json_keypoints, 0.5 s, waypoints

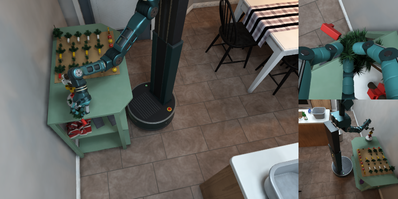R 699 158 1021, 41 5 -91, 21 -98 4, 18, tips 0 -18 151, 15 9 152, -15 9 152. Base. Camera 750 826 2048, -35 -40 -85, -78 63 2
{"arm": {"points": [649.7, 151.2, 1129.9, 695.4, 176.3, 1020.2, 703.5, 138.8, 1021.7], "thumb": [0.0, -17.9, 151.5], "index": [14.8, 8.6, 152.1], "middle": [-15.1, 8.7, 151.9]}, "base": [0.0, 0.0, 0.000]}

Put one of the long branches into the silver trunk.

{"arm": {"points": [647.6, 148.5, 1102.9, 720.6, 151.2, 1006.9, 733.2, 135.1, 1019.0], "thumb": [0.0, -6.1, 145.6], "index": [-0.2, -1.4, 143.2], "middle": [-2.1, -2.3, 143.8]}}
